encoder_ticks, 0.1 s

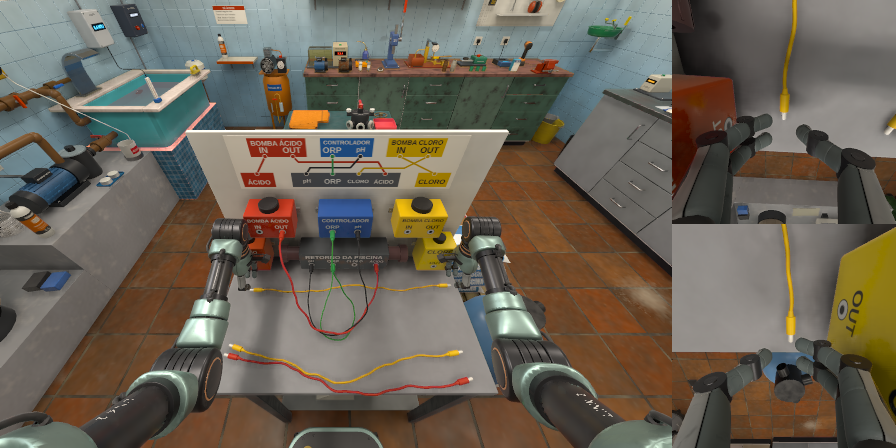R joints 28 17 69 11 -98 -10, 557 -389 71, 0 -7 -100, 100 6 -1, 25, tips 0 -22 145, 12 20 146, -12 21 146. L joints 25 4 77 0 -102 -1, 549 283 72, 0 6 -100, -100 -2 0, 26, tips 0 22 145, 12 -21 146, -12 -21 147. Torso joints 859. Base. Head 0 46. Camera 136 -1 762, 70 0 -72, 0 -100 0
2365,2241,2837,2173,939,1937,25,0,-22,145,12,20,146,-12,21,146,2329,2096,2927,2051,890,2039,26,0,22,145,12,-21,146,-12,-21,147,859,0,0,2048,2049,2569

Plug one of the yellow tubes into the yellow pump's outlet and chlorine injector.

2364,2224,2825,2159,957,1950,25,0,-22,145,12,20,147,-12,21,147,2329,2079,2907,2033,910,2042,25,0,22,145,12,-20,146,-12,-20,146,859,0,0,2048,2049,2569
